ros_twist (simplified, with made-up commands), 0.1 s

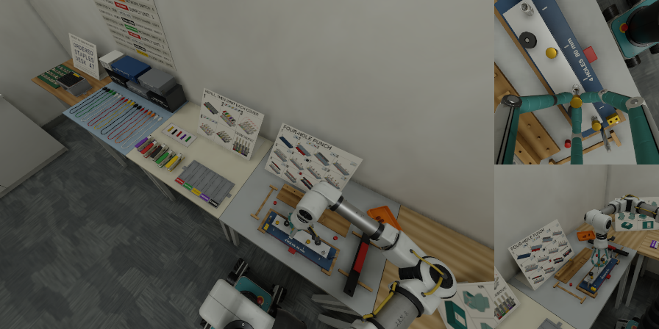R 400 -17 121, 0 0 -100, -49 87 0, 11, tips 0 -13 197, 10 6 198, -10 6 198. Base. Camera 92 31 1044, 45 29 -85, 54 -84 0

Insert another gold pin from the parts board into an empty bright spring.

twist: {linear: {x: -0.001, y: 0.004, z: -0.019}, angular: {x: 0.00, y: 0.00, z: 0.00}}
gripper: {position: 0.024}
thumb: {thumb_x: 0.000, thumb_y: 0.000, thumb_z: 0.000}
index: {index_x: 0.000, index_y: 0.000, index_z: 0.000}
middle: {middle_x: 0.000, middle_y: 0.000, middle_z: 0.000}
cmd_vel: {linear: {x: 0.000, y: 0.000}, angular: {z: 0.00}}
